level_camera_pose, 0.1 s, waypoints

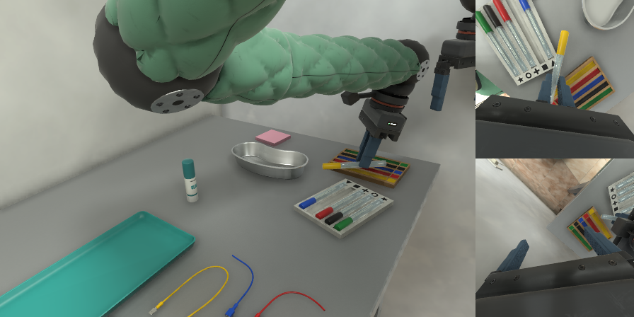R 447 226 665, 0 100 0, -94 0 -33, 110. L 255 341 640, -24 97 1, 5 0 100, 13. Camera 405, -3 45 89, 100 6 0
R612557416500600500406500467110 L564585410476597501505500600013

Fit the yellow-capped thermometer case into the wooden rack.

L566585412478597506525500597008
